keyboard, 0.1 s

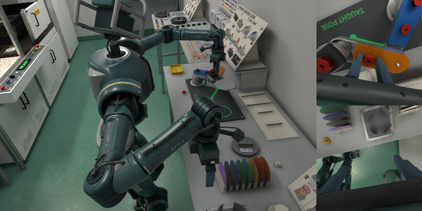R 89 574 451, 1 100 0, 8 0 -100, 110. L 278 679 1202, 0 100 -1, 48 1 88, 31. Base. Camera 837, -5 60 80, 100 9 0

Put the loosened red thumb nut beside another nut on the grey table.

-
